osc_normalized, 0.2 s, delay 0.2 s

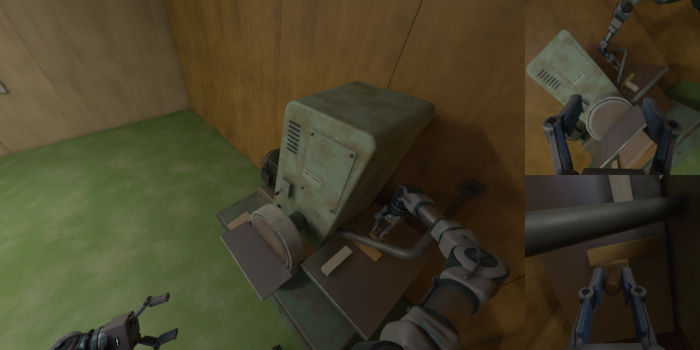R 365 -682 153, -2 17 -98, 100 9 -1, 24. L 290 137 314, 0 -100 1, -71 0 -70, 80. Base. Head -20 41. Camera 70 -32 922, 70 -26 -66, -34 -94 0

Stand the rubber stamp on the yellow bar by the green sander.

[0.003, 0.004, 0.002, 0.000, 0.000, 0.000, 0.69, 0.000, 0.000, 0.000, 0.000, 0.000, 0.000, -0.67, 0.000, 0.000, 0.000, 0.000, 0.000]
